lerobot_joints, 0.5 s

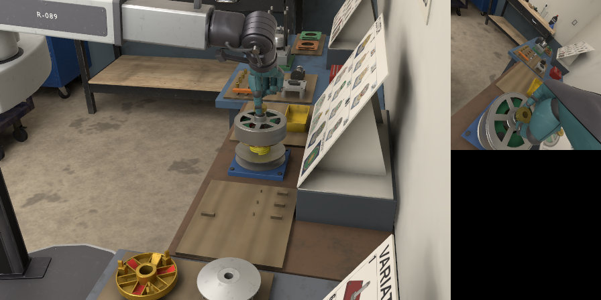R joints 10 84 157 33 -83 -91, 681 -13 164, -1 -8 -100, 22 97 -8, 7, tips 14 27 122, 16 66 123, 6 33 80, -8 30 72, -17 31 63. Torso joints 702. Base. Camera 606 -1083 660, -1 87 -50, 100 -1 -4
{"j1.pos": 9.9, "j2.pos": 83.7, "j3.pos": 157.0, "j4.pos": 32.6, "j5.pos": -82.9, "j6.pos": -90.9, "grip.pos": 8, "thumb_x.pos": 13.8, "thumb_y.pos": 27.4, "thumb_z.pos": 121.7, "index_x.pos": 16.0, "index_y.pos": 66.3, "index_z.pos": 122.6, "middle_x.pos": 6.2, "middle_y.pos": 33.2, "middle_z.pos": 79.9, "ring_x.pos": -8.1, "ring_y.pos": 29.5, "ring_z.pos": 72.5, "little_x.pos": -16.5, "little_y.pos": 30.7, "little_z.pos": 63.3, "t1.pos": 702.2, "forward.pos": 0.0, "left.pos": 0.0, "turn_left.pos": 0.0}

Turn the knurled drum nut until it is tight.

{"j1.pos": 5.2, "j2.pos": 82.7, "j3.pos": 68.9, "j4.pos": 12.4, "j5.pos": -51.8, "j6.pos": -23.3, "grip.pos": 0, "thumb_x.pos": 18.4, "thumb_y.pos": 49.8, "thumb_z.pos": 114.6, "index_x.pos": 18.6, "index_y.pos": 46.1, "index_z.pos": 116.8, "middle_x.pos": 7.0, "middle_y.pos": 31.9, "middle_z.pos": 73.7, "ring_x.pos": -8.0, "ring_y.pos": 27.9, "ring_z.pos": 66.4, "little_x.pos": -16.3, "little_y.pos": 30.1, "little_z.pos": 58.6, "t1.pos": 702.2, "forward.pos": 0.0, "left.pos": 0.0, "turn_left.pos": 0.0}
